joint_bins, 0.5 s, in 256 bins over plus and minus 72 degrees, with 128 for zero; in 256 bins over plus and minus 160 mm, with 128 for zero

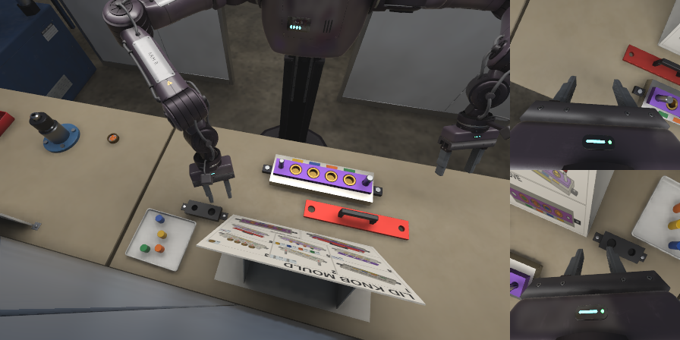R joints 89 50 -99 97 -60 -10 -69, 572 -194 85, 33 15 -93, 40 -91 0, 43. L joints 119 105 -117 127 -69 -23 -58, 421 432 143, 49 12 -86, 25 -97 0, 70. Torso joints 758. Base. Camera 825 -18 767, -45 -12 -88, -17 98 -4

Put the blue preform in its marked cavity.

126 131 130 104 124 129 139 99 128 128 128 128 128 128 128 161 128 128 128 128
